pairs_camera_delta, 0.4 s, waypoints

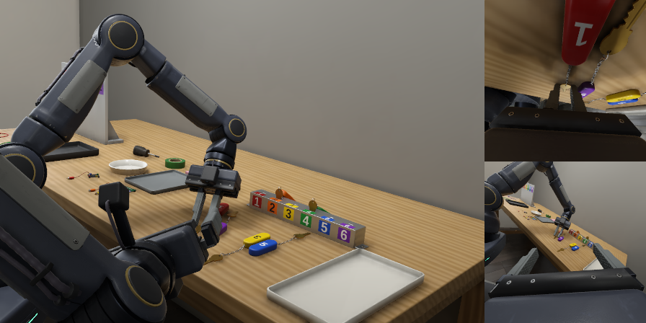R -91 93 653, 9 -17 98, 93 -35 -14, 110. L -85 128 1069, -23 88 -41, 96 13 -26, 20. Camera 405, 6 -97 -24

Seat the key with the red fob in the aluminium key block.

R: position x=+0 y=+0 z=+0 rotation rx=+0.0 ry=+0.0 rz=-0.1 | L: position x=+3 y=-11 z=+5 rotation rx=+0.8 ry=+0.2 rz=-0.4 grip=-20
